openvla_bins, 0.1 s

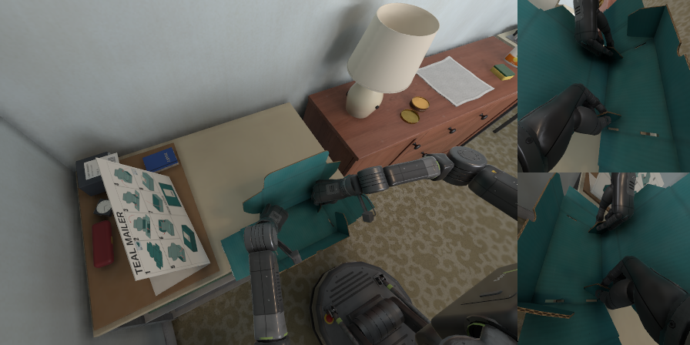R 214 109 845, -4 38 92, -100 -2 -4, 0, tips 17 37 124, 17 49 125, 6 45 63, -10 43 56, -22 42 51. L 50 179 797, -13 43 89, -56 71 -42, 0, tips 15 -40 124, 17 -51 125, 6 -43 67, -10 -40 60, -21 -39 54. Base. Camera 1629, 4 -49 -87

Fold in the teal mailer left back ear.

128 123 131 128 125 124 0 128 128 128 128 128 128 128 128 128 128 128 128 128 128 128 129 126 129 128 126 124 0 128 128 128 128 128 128 128 128 128 128 128 128 128 127 127 128 128 128
